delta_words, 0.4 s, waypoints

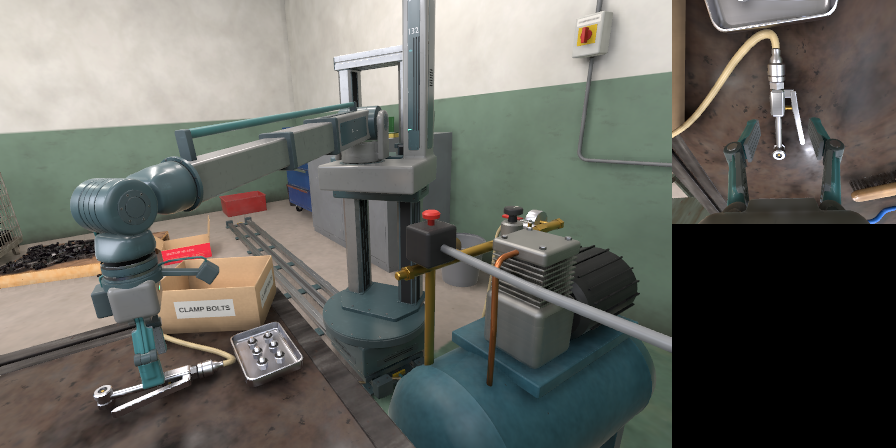R -280 311 410, -1 100 0, 40 0 -92, 62. Base. Camera 366, -2 29 96, 100 7 0

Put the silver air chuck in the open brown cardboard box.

R right 55 down 7 away 36 ccw 1 close 12 B500500500
